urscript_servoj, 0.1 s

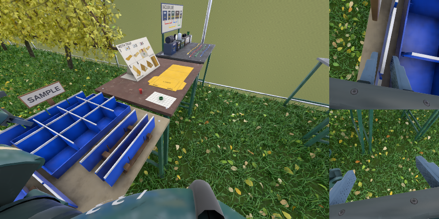R joints -13 57 56 114 -72 100 -60, 337 -418 245, 50 58 -65, 87 -37 33, 110. L joints 74 90 -99 35 -42 68 -78, 302 779 63, 45 -9 -89, -20 -98 -1, 24. Torso joints 344. Base. Camera 111 23 481, 73 20 -65, 27 -96 0
servoj([-0.2182, 0.9951, 0.9847, 1.9922, -1.2616, 1.7497, -1.0546]) # right
rq_move(0) # right
servoj([1.2960, 1.5760, -1.7213, 0.6140, -0.7373, 1.1879, -1.3564]) # left
rq_move(199) # left
set_torso([0.344])
set_base([0.000, 0.000, 0.0000])

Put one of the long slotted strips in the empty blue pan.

servoj([-0.2184, 0.9945, 0.9859, 1.9924, -1.2616, 1.7505, -1.0549]) # right
servoj([1.2550, 1.5383, -1.7513, 0.5807, -0.6659, 1.1606, -1.3821]) # left
set_base([0.000, 0.000, 0.0001])
